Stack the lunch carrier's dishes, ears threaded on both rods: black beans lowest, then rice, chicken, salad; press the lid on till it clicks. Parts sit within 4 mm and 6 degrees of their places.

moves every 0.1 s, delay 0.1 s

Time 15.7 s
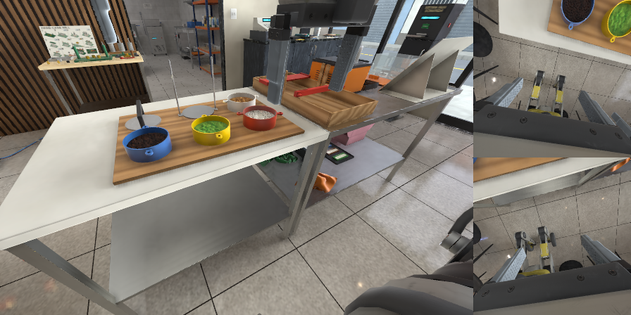C538 R526524319500600500589500545110e590482289 L450506305500600500589500545110e431468237 E473538

hold
R500498500 L500498500
R500493500e500493500 L500493500e500493500
R500486500e500485500 L500486500e500485500
R500480500e500480500 L500480500e500480500
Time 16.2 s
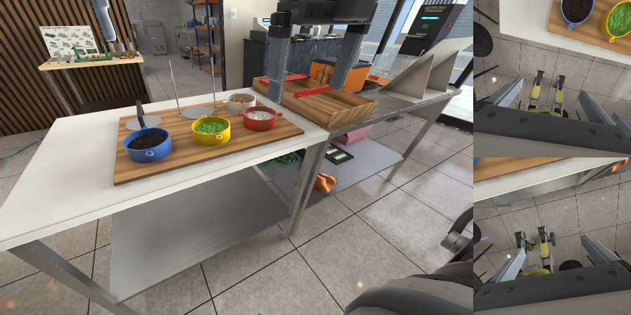C538 R526524319500600500589500545110e590482289 L450506305500600500589500545110e431469237 E473538

R500475500e499478499 L500475500e501480501
R500475500e499478499 L500475500e501480501
R500478500e500479500 L500479500e500480500
R500480500e500480501 L500481500e500479500
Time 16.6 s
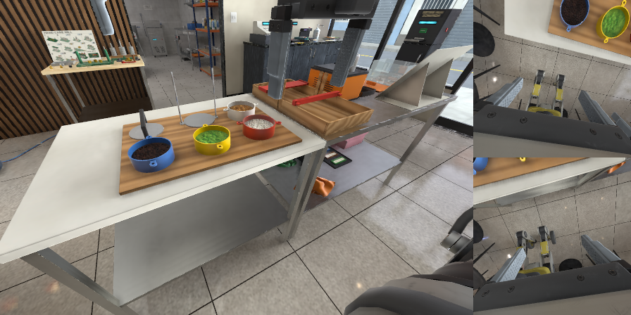C538 R526522319500600500589500545110e590481289 L450504305500600500589500545110e432468237 E473538

R500479500e500480500 L500479500e500479500
R500480500e500480500 L500479500e500480500
R500481500e500480500 L500481500e500480500
R500481500e500480500 L500481500e500480500
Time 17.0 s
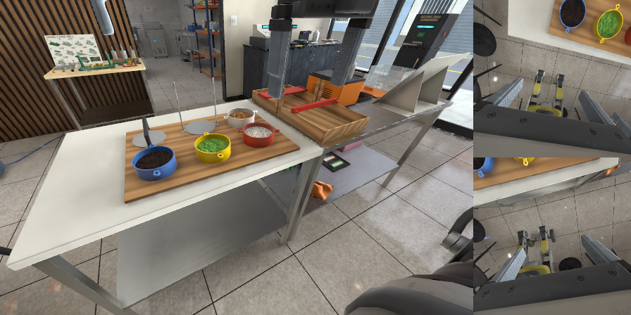C538 R526522319500600500589500545110e590482289 L450504305500600500589500545110e432469237 E473538

R500481500e500480500 L500480500e500480500
R500481500e500480500 L500481500e500480500
R500483500e501481501 L500483500e499480499
R500488500e502484501 L500488500e498481499
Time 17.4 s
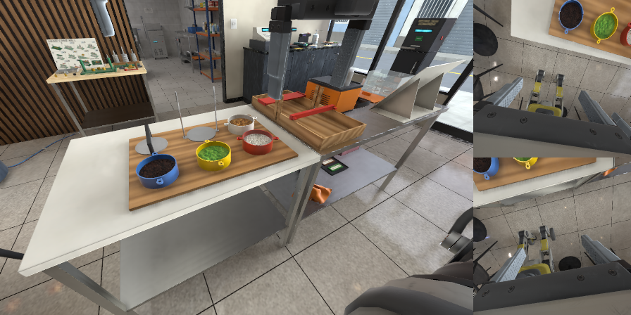C538 R526522319500600500589500545110e590482289 L450505305500600500589500545110e432469237 E473538

hold
hold
hold
hold
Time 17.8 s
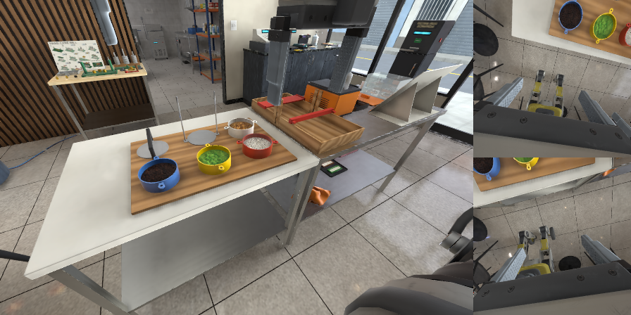C538 R526524319500600500589500545110e591482289 L450507305500600500589500545110e431468237 E473538

hold
hold
B502500495
B505500486
B509500476
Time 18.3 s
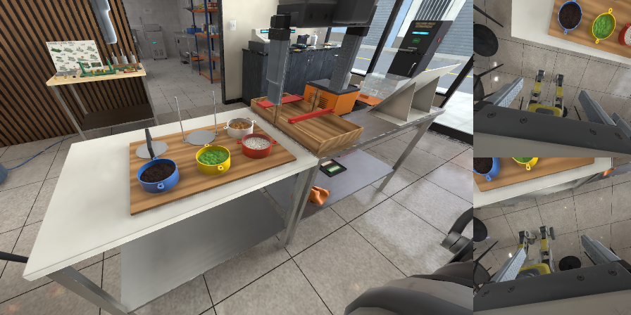C538 R526524319500600500589500545110e590482290 L450506305500600500589500545110e431468237 E473538

L501500501 B513500466
B517499457
R501500500 B520499449
B522499442
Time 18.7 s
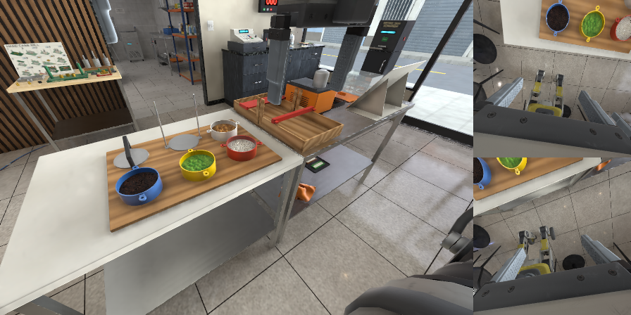C538 R526524319500600500589500545110e590482290 L450506305500600500589500545110e432468235 E473538

B525499435
B527498429
B528498425
L501500501 B529498422
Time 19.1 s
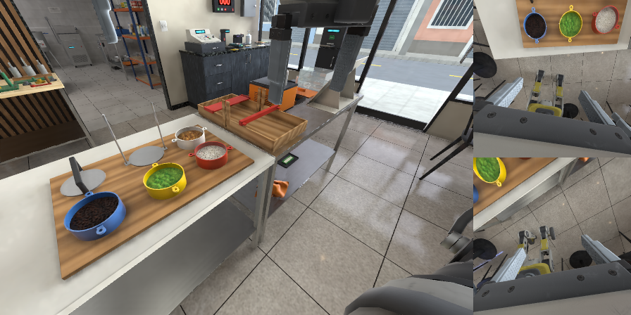C538 R526524319500600500589500545110e591482289 L450506305500600500589500545110e432468237 E473538

B530498421
B531497420
B530497421
R501500500 B529498423
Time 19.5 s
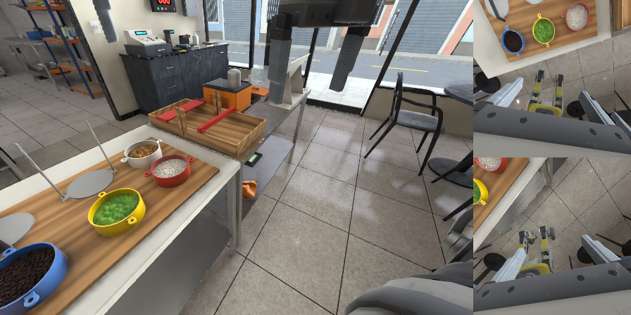C538 R526524319500600500589500545110e590482290 L450506305500600500589500545110e432468234 E473538

B528498426
B526498431
B524499437
R500500500 B522499443
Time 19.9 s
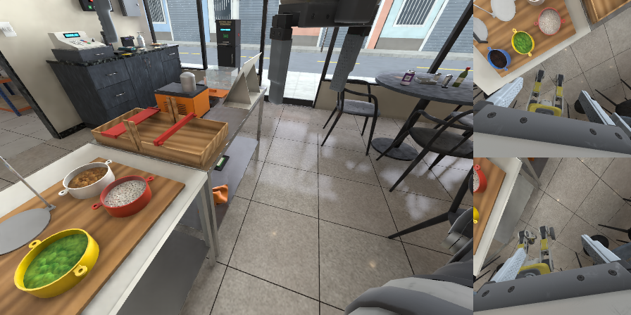C538 R526524318500600500589500545110e590482290 L450506305500600500589500545110e432468234 E473538

B519499450
B515499459
B512500468
B508500478
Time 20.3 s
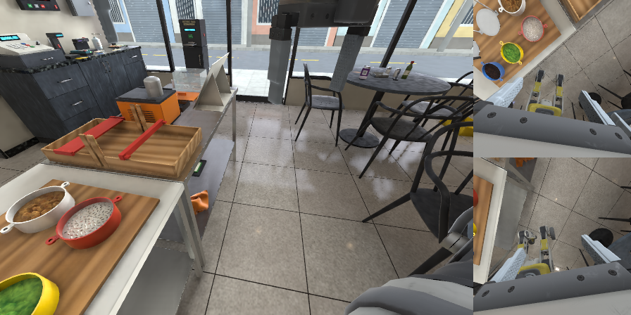C538 R526524319500600500589500545110e590482289 L450506305500600500589500545110e432468236 E473538

R499499500 L499500499 B504500488
R499500500 L499500499
hold
hold
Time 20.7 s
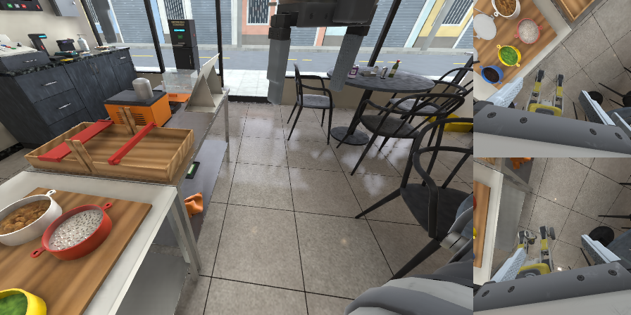C538 R526524319500600500589500545110e590482289 L450506305500600500589500545110e431468237 E473538

hold
hold
E506500
E524499
E553498
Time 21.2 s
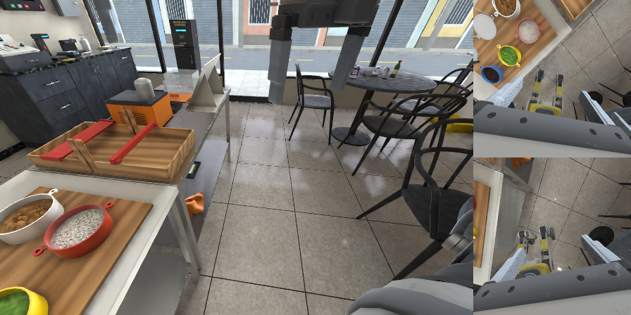C538 R527524318500600500590500544110e591482288 L451506306500600500590500544110e431468238 E474538

E586496
E616495
E637494
E647493
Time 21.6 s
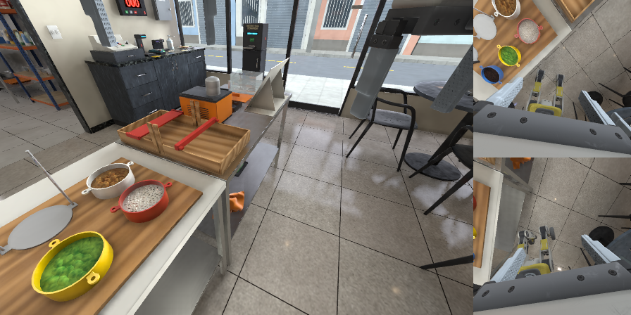C537 R558524302500600500600500508110e607482250 L483507318500600500600500508110e440469263 E496537

E647493
E635494
E613495
E582496
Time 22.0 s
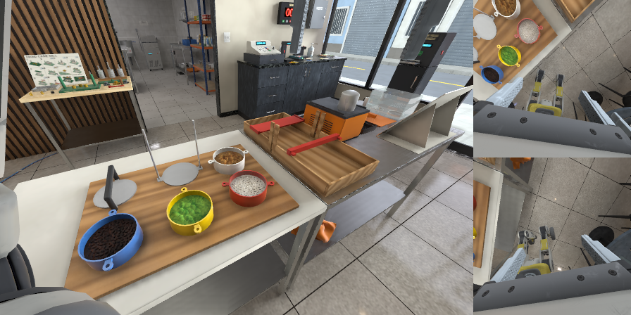C535 R590525254500600500586500448110e599483184 L538507311500600500586500448110e471469291 E531536

E548498
hold
hold
hold
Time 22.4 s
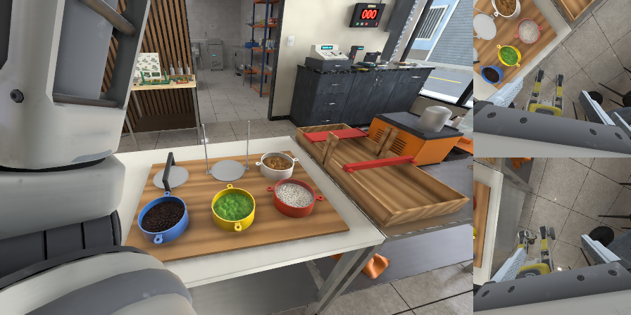C535 R593525234500600500572500431110e587483163 L555507301500600500572500431110e485470296 E544535

hold
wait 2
L494503502500498500460e494501507
L487507505499496501460e487502515
L478516509499493501460e478506526
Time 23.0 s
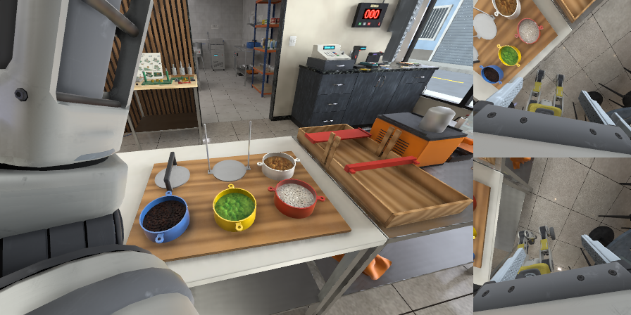C535 R593525233500600500572500431110e586483163 L555508301500600501573500431104e484470297 E544535

L471525511499492501460e470510534
L466531513499491501466e465511532
L463534514498491501500e463515531
L463536514498491501500e464521532
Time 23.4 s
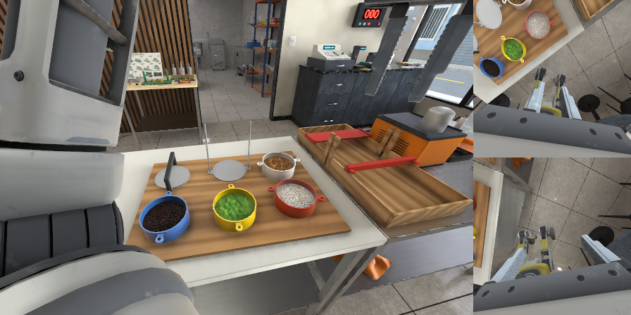C535 R593525233500600500572500431110e587483162 L543518305499600499580500440030e472473310 E544535

L464537514498490501500e466524530
L464537513499490501500e466523524
L463537513499491502500e466527523
L464537513498491501500
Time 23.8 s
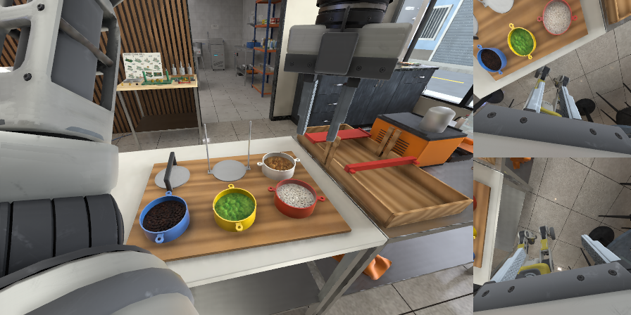C535 R593525233500600500572500431110e587483162 L527534311498600496588500453030e456483322 E544535

L464538514498491501500e465534517
L464537514498491501500e465538515
L464536514498491501500e464540511
L463535515498491501500e463542506
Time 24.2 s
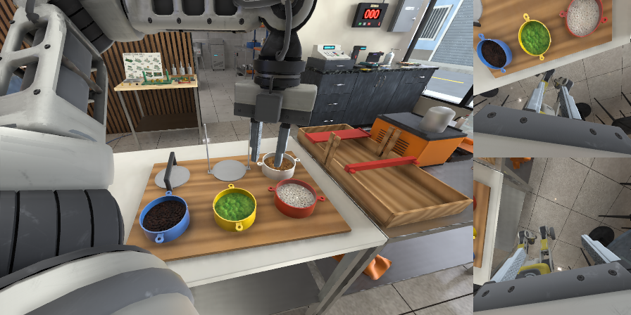C535 R593525233500600500572500430110e587483163 L513549316498600493593500463030e440498330 E544535

L463535515499491501500e463544501
L463535515499491501500e463547496
L462535515498491501500e463549490
L462535515498491501500e464548484
